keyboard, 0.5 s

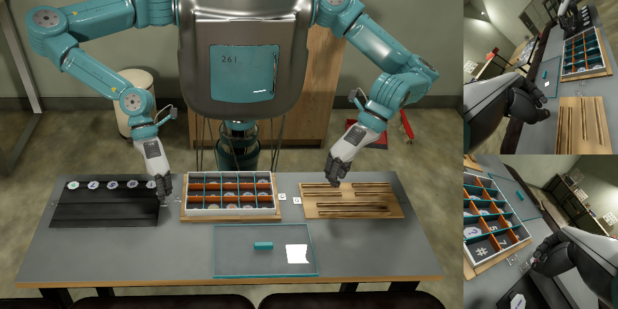R -163 735 708, 0 100 -2, 36 -2 -93, 9, tips 15 37 124, 23 59 125, 6 63 125. L 257 666 689, 0 100 0, 75 0 67, 12, tips 13 -33 124, 21 -61 125, 4 -61 125. Base. Camera 784, 1 66 75, 100 -1 0

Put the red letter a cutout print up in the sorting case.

R> d110 s8 q13 x9
